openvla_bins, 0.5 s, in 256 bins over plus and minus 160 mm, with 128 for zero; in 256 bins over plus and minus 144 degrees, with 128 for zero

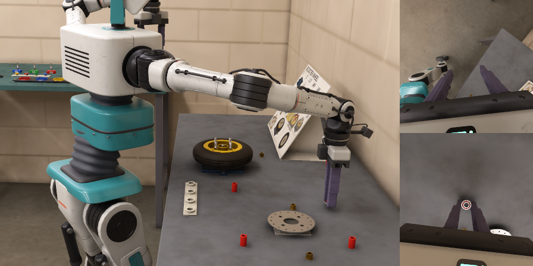R 360 184 1471, -2 95 30, 0 30 -95, 27. L -188 -305 2070, -2 95 30, 77 -17 61, 76. Base. Camera 1486, 2 -95 -30

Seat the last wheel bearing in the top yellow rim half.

116 48 119 128 128 128 0 128 128 128 128 128 128 151 128 128 128
